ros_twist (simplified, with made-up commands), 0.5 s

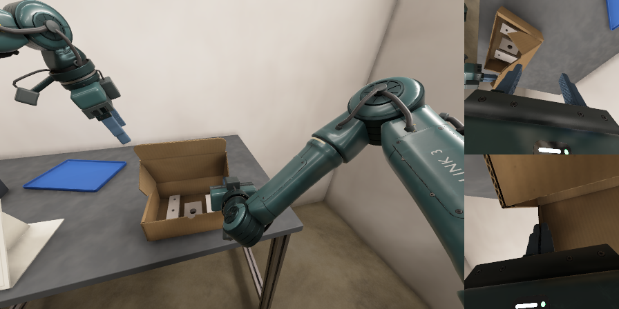R 520 -85 122, 96 -2 -27, 2 100 1, 2. L 558 171 293, 28 -19 -94, 91 36 19, 70. Base. Head -11 30. Camera 118 -18 451, 85 -17 -50, -20 -98 0

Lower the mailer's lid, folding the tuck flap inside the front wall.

right_twist: {linear: {x: 0.000, y: 0.000, z: 0.000}, angular: {x: 0.00, y: 0.00, z: 0.00}}
right_gripper: {position: 0.001}
left_twist: {linear: {x: 0.021, y: -0.154, z: -0.017}, angular: {x: 0.35, y: 0.37, z: -0.49}}
left_gripper: {position: 0.070}
cmd_vel: {linear: {x: 0.000, y: 0.000}, angular: {z: 0.000}}
head: {pan: 0.00, tilt: 0.00}
